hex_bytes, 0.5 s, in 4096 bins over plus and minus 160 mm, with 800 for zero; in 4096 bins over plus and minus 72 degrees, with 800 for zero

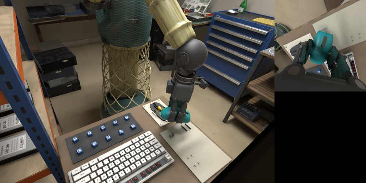R 161 426 422, 0 100 0, -16 0 -99, 55. Camera 511, 3 62 78, 100 -4 0

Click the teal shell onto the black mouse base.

60755C8077FC804CC98D2
